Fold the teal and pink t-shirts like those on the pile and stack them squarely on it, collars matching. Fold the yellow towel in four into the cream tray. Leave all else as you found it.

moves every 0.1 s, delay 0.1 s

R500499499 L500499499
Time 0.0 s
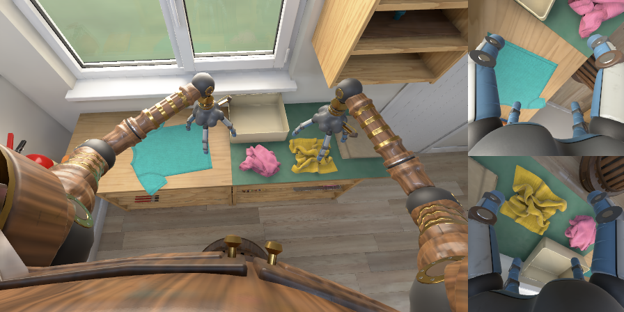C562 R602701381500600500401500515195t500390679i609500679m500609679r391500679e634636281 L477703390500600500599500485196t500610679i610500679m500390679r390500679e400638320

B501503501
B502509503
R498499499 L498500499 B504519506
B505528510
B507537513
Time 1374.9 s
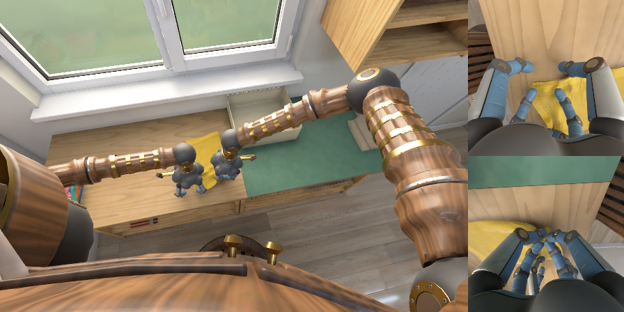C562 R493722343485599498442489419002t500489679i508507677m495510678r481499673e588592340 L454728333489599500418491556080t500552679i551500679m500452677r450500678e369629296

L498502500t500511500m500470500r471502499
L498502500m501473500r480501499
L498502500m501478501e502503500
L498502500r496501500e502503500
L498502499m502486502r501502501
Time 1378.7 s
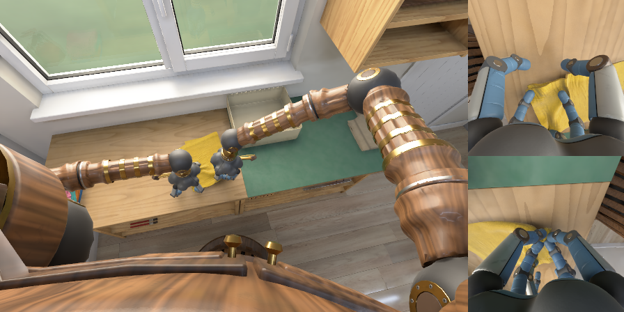C562 R493722343485599498442489419002t500489679i508507677m495510678r481499673e588591340 L451726335487598512418483555083t500552679i552500679m500449679r447500679e366627293

L503501497502500501500t500496500i496500500m500503501r504500500
L503500497502500501500i498500501r502500501
L503500496t500496500i493500499m500506499r507500499
L503500496t500500501i501500501m500496502r499500501
L503500497r498500501
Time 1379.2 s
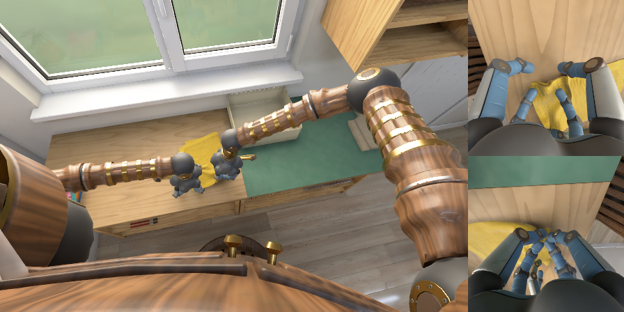C562 R493722343485599498442489419002t500489679i508507677m495510678r481499673e588591340 L452726334486598514418481554066t500545678i543500678m500459677r456500678e367629293

L503500498m500492502
L504501498t500501500m500492502
L504501498499500500500m500491502
L503502498497500500500
L502503499495500499500m501491503
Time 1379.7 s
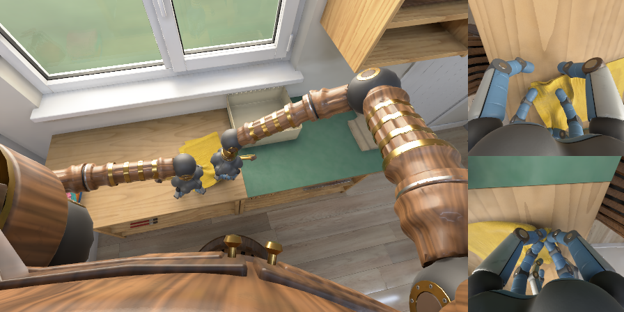C562 R493722343485599498442489419002t500489679i508507677m495510678r481499673e588591340 L454727333487598513418482554069t500545679i545500679m500457678r455500679e368629294

L501503500493499499500m501491503e504503502
L500503500492499499500m501490503
L501503500493500499500m501489503
L501503500495500499500
L501503499497500500500m501490503r499500500
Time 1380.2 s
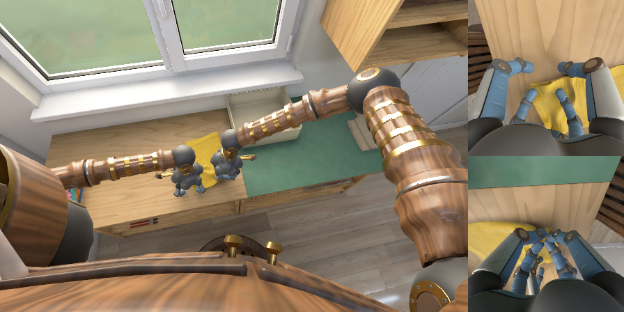C562 R493722343485599498442489419002t500489679i508507677m495510678r481499673e588592340 L454728334489599501417490555070t500546679i545500679m500456678r455500679e369630294

hold
hold
L502503499t500494500i494500500m499502502r504500501
L502503500t500489500i488500500m499509501r510500501
L502503501501500501500t500488500i487500500m499511501r511499501
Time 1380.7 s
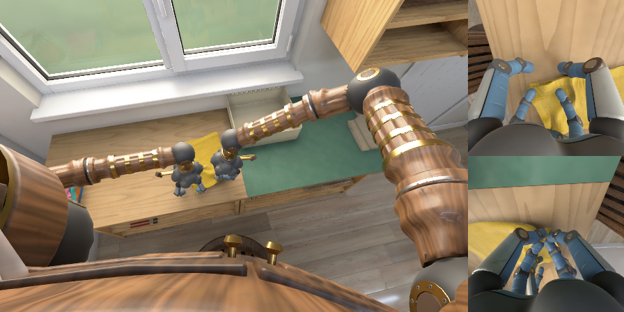C562 R493722343485599498442489419002t500489679i508507677m495510678r481499673e588592340 L454728334490599499417492556070t500544679i544500679m501455679r456501678e369630295

L502504501t500488500i487500500m498512500r512499500
L502503501t500489500i492500500m498512500r512499500
L501503502t500494500i494500499m498510500r505499500
L501503502t500497500i495500499m499504500r505499500
L502503501t500495498i493500497m499504498r506500498
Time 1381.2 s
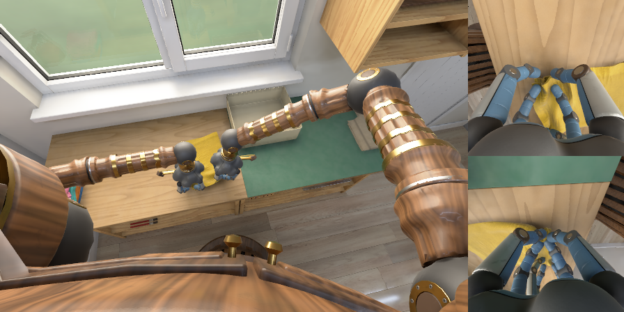C562 R493722343485599498442489419002t500489679i508507677m495510678r481499673e587592340 L455728335490599500417492556032t500526679i527500679m501474678r472500679e370630296

L502502501t500487494i482500491m499515492r518500492
L502502501t500482490i475500486m499523487r525500486
L502502501t500489494i484500491m499516491r517500490
L502500502t500497499i495501498m498507497r509499496
L502500502t500500501i500501501m498502500r504498499
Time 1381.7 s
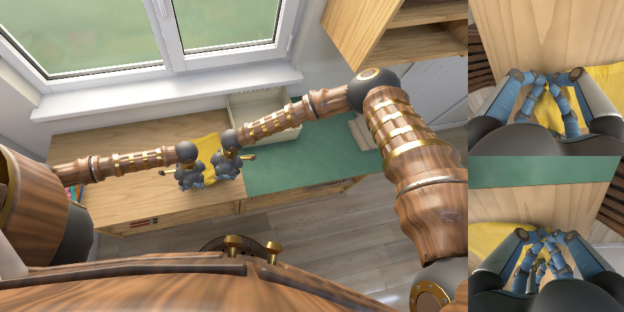C562 R493722343485599498442489419002t500489679i508507677m495510678r481499673e588591340 L456729336489599500417491556012t500515674i512499672m502483673r483502674e371631297

L502500502t500502501i503501502m498500501r501498500
L502500501t500502502i504501503m497498502r500498501
L502500501t500502502i505501503m497497502r498499501
L502500500t500502501i505500503m497496502r497499501
Lt500501501m497496502r497499502
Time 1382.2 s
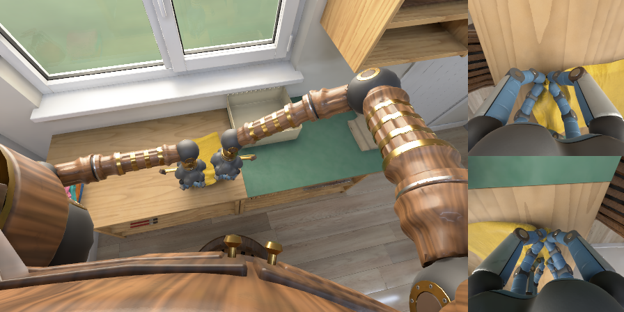C562 R493722343485599498442489419002t500489679i508507677m495510678r481499673e588592340 L456729338489599500417491556017t500518677i517500676m503481675r482501676e372631298

Lt500501501i503500502
Lt500501501m498496502r497499502
Lm498496503
hold
Lt500495498i493500497m498504499r505499498
L502502500t500487493i481500489m498516492r517499491
L502502501t500479487i470500480m498527482r528499482
Lt500480487i473500481m497528481r529498480
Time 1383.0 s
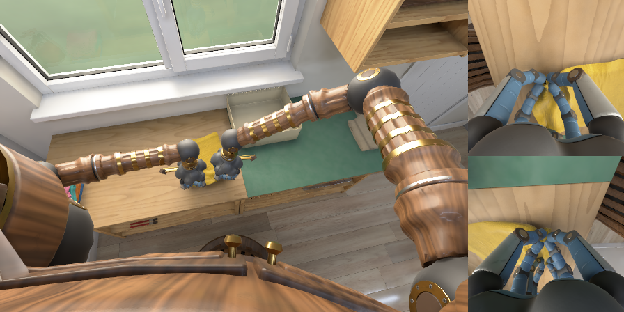C562 R493722343485599498442489419002t500489679i508507677m495510678r481499673e588592340 L457729338489599500417491556010t500514675i513499674m503484675r484502675e372631298

L501501500
L501501501
hold
L501501500
L501501500
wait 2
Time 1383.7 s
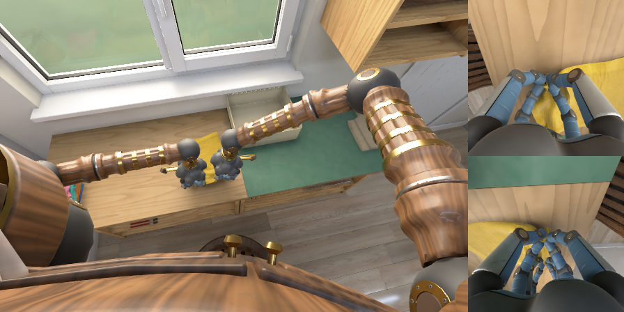C562 R493722343485599498442489419002t500489679i508507677m495510678r481499673e588592340 L457729339489599500417491556009t500513675i512499674m503484674r485501675e373631299

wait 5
R501498499 L501497500500500499500
R500496500500500499500 L501492500500500498500
R499492501500500498500 L500485501500500496500
R499489502500500497500 L500479502500500494500
R499486503501500497500 L500478503500500493500
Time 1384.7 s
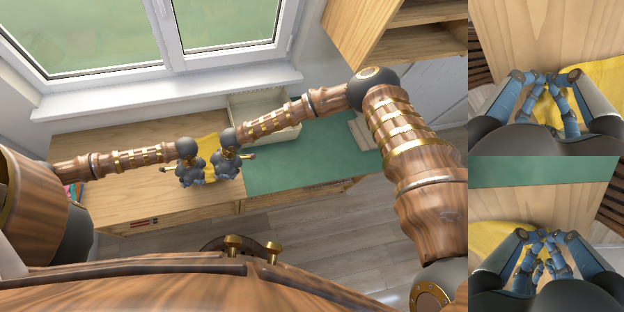C562 R492720344487599498442491419002t500489679i508507677m495510678r481499673e586589340 L457724339494600500417495556009t500513675i512499674m503485674r484501675e369628297

R499485503501499497500 L501478503501500493500e489493490
R498483504500498496500 L500478503501500493500e489493489
R498482505500498496500 L500479503501500493500e489492490
R498484505501498497500 L500483503501500495500e492494493
R499488503501498498500 L500489503501500497500
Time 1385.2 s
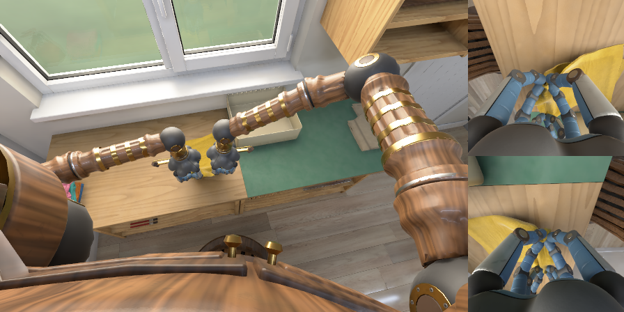C562 R492712347493600498443495418002t500489679i508507677m495510678r481499673e583583342 L457714341506600501417504556009t500513675i512499674m503485674r484501675e364625292

R500494501 L501494501500500498500
hold
hold
hold
hold
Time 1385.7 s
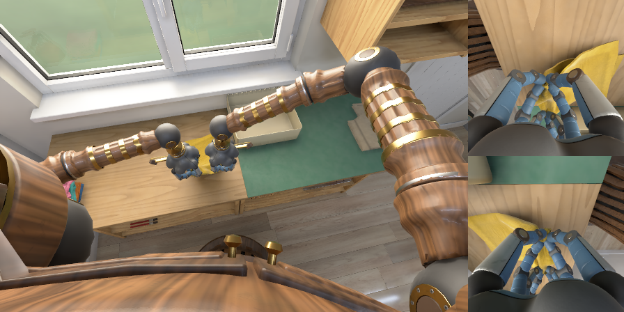C562 R491709348495600499444496417002t500489679i508507676m495510678r481499673e581581343 L457711342509600501417507556009t500513675i512499674m503485674r485501675e362624290

R500492502e498495501 L500492502500501500500
R499485505500501499500e498489502 L500485505500503500500
R499478509500502499500e499487502 L499478507500504499500
R498474511500502499500e500485502 L499474510500505499500
R497469514500502499500e500483502 L499469512500506499500
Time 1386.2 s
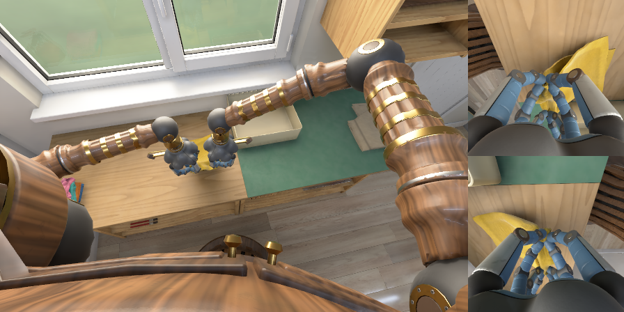C562 R491702351496600499443497418002t500488679i508507676m495510678r481499673e581577344 L457704345510600501420507559009t500513675i512499674m502485674r484501675e361621292

R498467516500502499500e500481502 L499467514500506499500
R498466517500502500500e499479502 L498466516500505500500
R497467517500502500500 L499467516500504500500
R497467518 L499467518
R498468519 L498467520
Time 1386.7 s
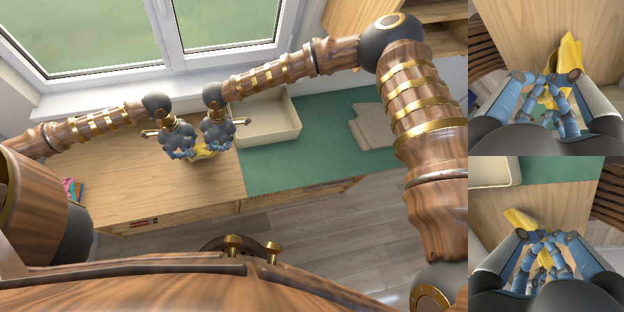C562 R489684361497600499440497420002t500488679i508507677m495510678r481499673e582565345 L456685354511599500426508567009t500513675i512499674m502485674r484501675e359610301

R500468520e499484500 L499468520e501492510
R500468519 L500468519e503484516
R501467517 L501467517e502479519
R502467515 L502467516e502480518
R504468513 L503469514
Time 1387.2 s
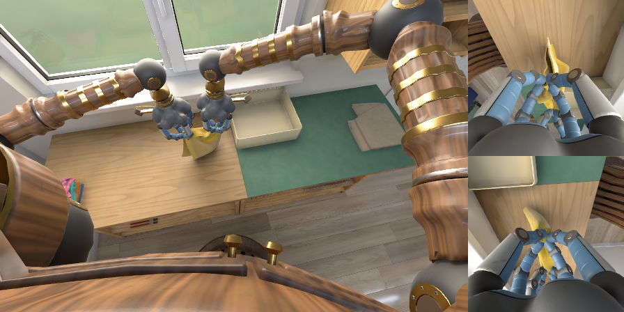C562 R488667371497600499440497420002t500488679i508507677m495510678r481499673e583556344 L455668365511599500426508567009t500513675i512499674m502485674r484501675e360602309

R504471511 L504471511
R504477509 L504477508
R503483506 L504483505
R502491501 L503490502
R501496499
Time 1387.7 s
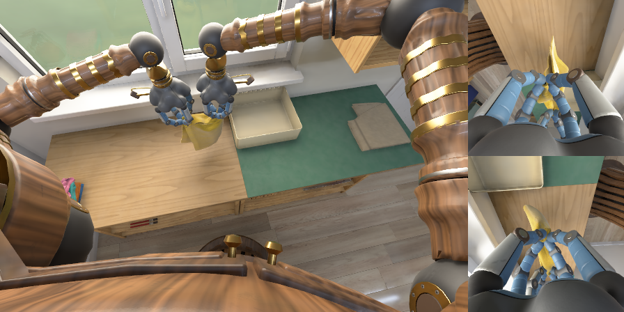C562 R490654377497600499440497420002t500488679i508507677m495510678r481499673e585550343 L457655371511599500426508567009t500513675i512499674m502485674r484501675e361594315

hold
hold
hold
hold
hold
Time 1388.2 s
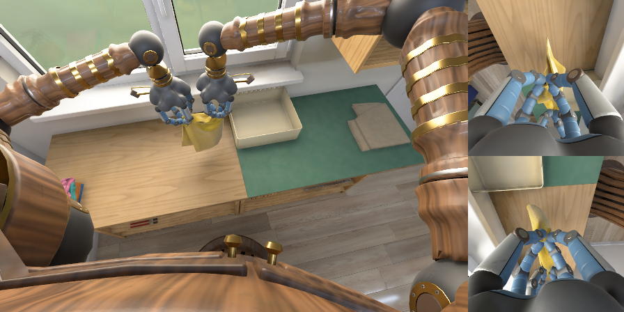C562 R490654377497600499440497420002t500488679i508507677m495510678r481499673e585550343 L457655371511599500426508567009t500513675i512499674m502485674r484501675e361594316

hold
hold
hold
hold
hold
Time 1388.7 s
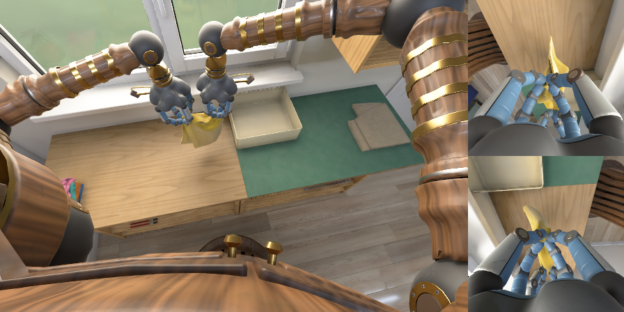C562 R490654377497600499440497420002t500488679i508507677m495510678r481499673e585550343 L457655371511599500426508567009t500513675i512499674m502485674r484501675e361594316

hold
hold
hold
hold
hold
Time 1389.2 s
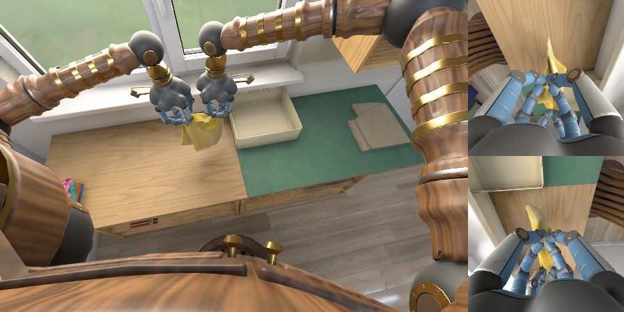C562 R490654377497600499440497420002t500488679i508507677m495510678r481499673e585550343 L457655371511599500426508567009t500513675i512499674m502485674r484501675e361594316

hold
hold
hold
hold
hold
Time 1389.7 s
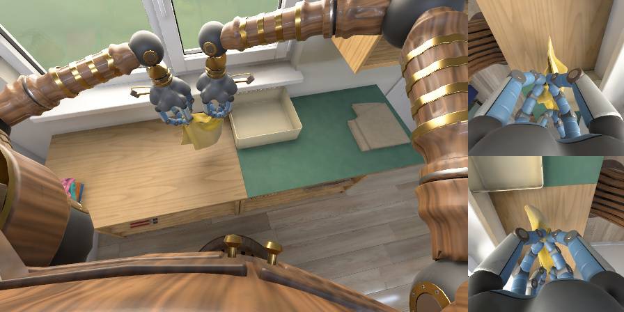C562 R490654377497600499440497420002t500488679i508507677m495510678r481499673e585550343 L457655371511599500426508567009t500513675i512499674m502485674r484501675e361594316

hold
hold
hold
hold
hold
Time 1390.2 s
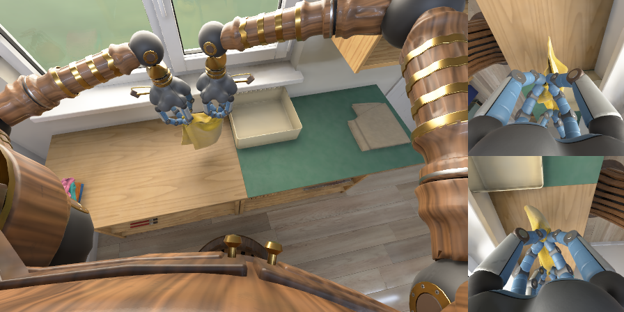C562 R490654377497600499440497420002t500488679i508507677m495510678r481499673e585550343 L457655371511599500426508567009t500513675i512499674m502485674r484501675e361594316

hold
R498499505e493500501 L497499505
R495500511 L494500511
R491501517 L491501517
R489504521 L490503521
